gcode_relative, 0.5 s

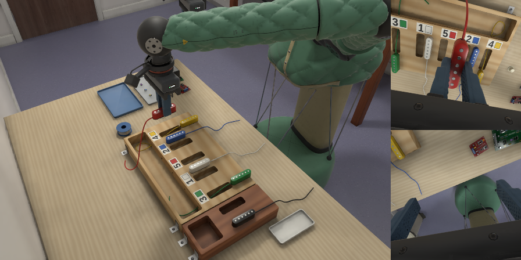R 632 115 1088, 0 0 -100, 0 -100 0, 110. L 826 418 1052, 0 0 -100, 18 -98 0, 17. Camera 988 1093 1623, -25 -68 -69, -93 36 -2

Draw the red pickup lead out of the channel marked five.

T1 G91 G1 X-0.5 Y-0.2 Z0.4
T2 G91 G1 X-77.2 Y-13.0 Z-86.3 A0.0 B0.0 C0.0 S0.0
